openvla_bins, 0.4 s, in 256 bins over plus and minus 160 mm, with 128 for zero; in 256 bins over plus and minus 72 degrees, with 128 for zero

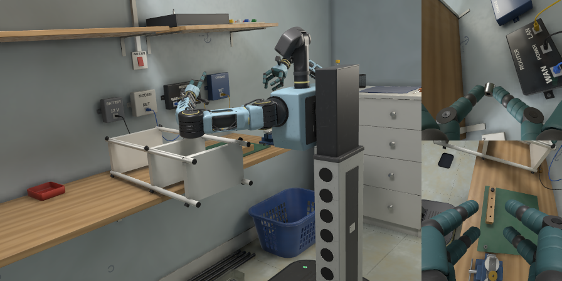R 297 -282 2011, -57 75 -34, -75 -31 58, 29, tips 18 -22 131, 19 23 131, -19 22 131, -19 -23 131. L -80 -253 1910, 11 -41 91, -40 82 42, 112, tips 19 92 115, 19 -92 115, -19 -16 133, -19 8 131. Base. Camera 1346, -8 -97 -23

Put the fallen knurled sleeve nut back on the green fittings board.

132 129 135 126 133 129 66 128 128 128 128 128 128 128 128 128 128 128 128 133 130 133 126 130 123 255 128 128 128 128 128 128 128 128 128 128 128 128 128 128 128
